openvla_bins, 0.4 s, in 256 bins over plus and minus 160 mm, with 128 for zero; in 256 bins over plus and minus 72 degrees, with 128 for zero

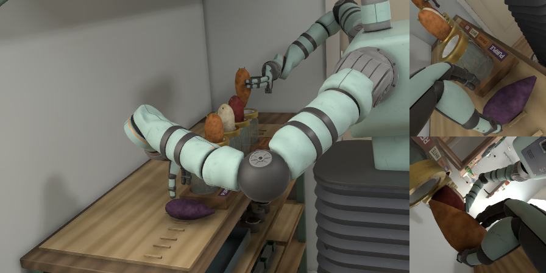R 125 -168 1525, -94 18 -28, 32 26 -91, 45, tips 12 9 105, 18 66 105, 3 67 105. L -58 117 1142, 9 95 30, -36 31 -88, 65, tips 12 -1 105, 17 -78 106, 4 -78 106. Base. Camera 539, -9 -95 -30

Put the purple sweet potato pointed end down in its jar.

130 136 130 128 128 128 95 128 128 128 128 128 128 128 128 128 129 136 130 128 128 128 204 128 128 128 128 128 128 128 128 128 128 128 128
